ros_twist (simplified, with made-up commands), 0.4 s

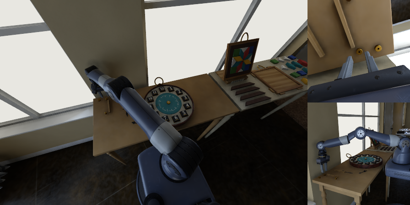R 660 319 48, 0 0 -100, 1 100 0, 34. Base. Camera 10 132 734, 56 -18 -81, -30 -95 0

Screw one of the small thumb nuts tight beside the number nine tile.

twist: {linear: {x: -0.002, y: 0.005, z: -0.061}, angular: {x: 0.00, y: 0.00, z: 0.00}}
gripper: {position: 0.034}
cmd_vel: {linear: {x: 0.000, y: 0.000}, angular: {z: 0.000}}
